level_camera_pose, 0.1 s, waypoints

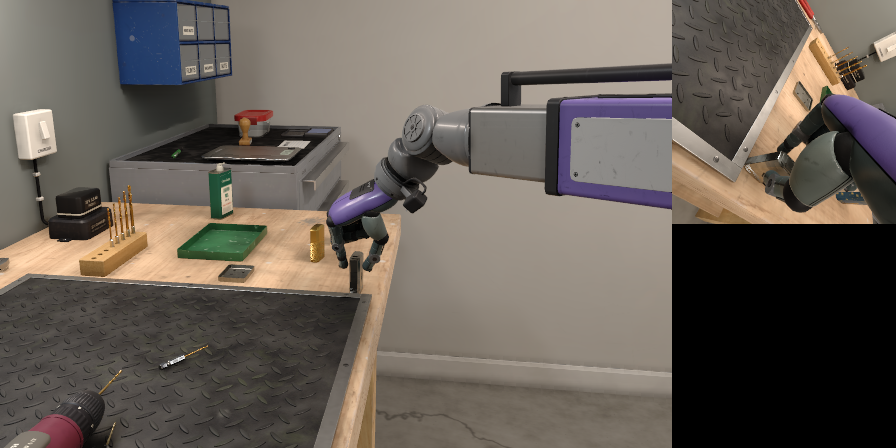R 28 322 894, 6 96 26, -98 0 21, 5, tips 16 29 122, 15 65 123, 7 33 71, -8 28 66, -17 31 57. Camera 368, 0 28 96, 100 0 0
R507580474506596526402500521005t500500500i500500500m500500500r500500500l500500500

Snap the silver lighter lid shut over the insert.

R507579474506597525402501521014t499493501i499507501m500501505r500501505l500501505
